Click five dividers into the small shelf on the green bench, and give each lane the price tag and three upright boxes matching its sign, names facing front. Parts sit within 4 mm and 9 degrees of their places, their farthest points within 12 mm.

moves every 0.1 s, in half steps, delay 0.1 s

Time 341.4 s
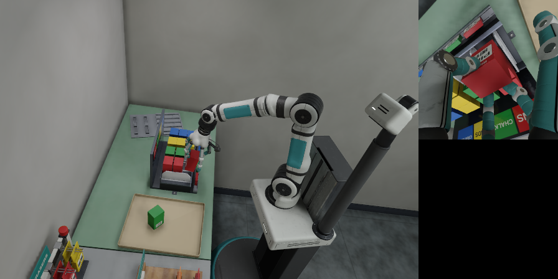C540 R515747514481598500402481504046t500468647i590471645m518524647r482525646l411471645e606638469

hold
hold
R500500500
R500500500
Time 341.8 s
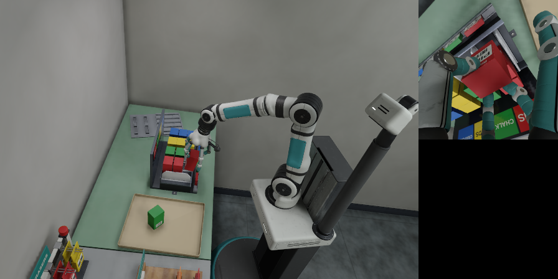C540 R515747514480598501402480504045t500468647i590471645m518524647r482525646l411471645e606638470

R499500498
R499500496
hold
hold
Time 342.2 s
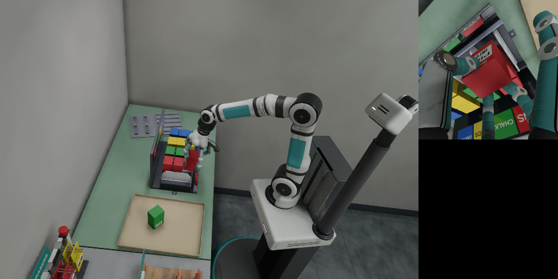C540 R514747513480598501402480504045t500468647i590471645m518524647r482525646l411471645e605638470

hold
R496516501500502500500t500508497m499493498r501495499
R492534502499504498500t500507497m499494498r500496499l499500500
R490542501t500506498i502500499m500495499r500497500l497499499
R492542502499502498500t500505498i505499498l495499497
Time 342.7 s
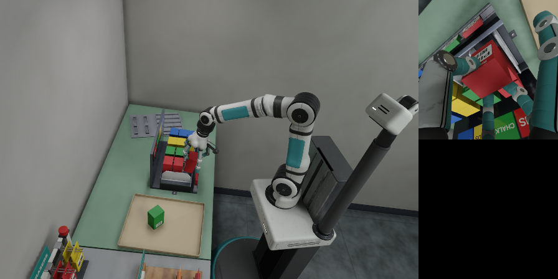C540 R513751513481598501402481505046t500468647i590471645m518524647r482525646l411471645e603639471

R498540501i507498497m500496499r499498499l494498497
R500536500i507498496m499496499l493498496
R502530499t500505499i506498496l494498496
R502522501i505498497r499498500l495498497
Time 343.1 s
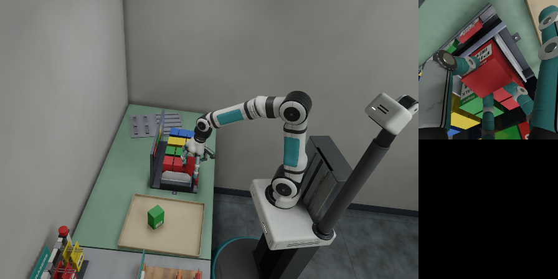C540 R512760513482598501402482506047t500467647i596469642m518524647r481525646l404469642e597640474

R502512501t500504499i505498497m499496499l496499497
Rl496499498
R502500499i502499498l497499498
Ri502499499
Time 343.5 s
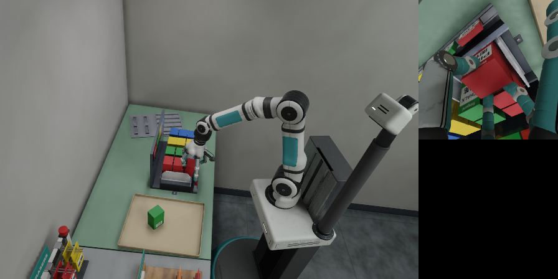C540 R512763514482598501402482506047t500467647i602467638m518525647r481526646l397467638e596640475

Rt500503499i501500499m500497499r500498500
R504500499t500501500i499500500m500499500r500499500
R506500500t500499500i498501501m500501500r500501500l501500501
Rm501501500r499501500
Rt500499500
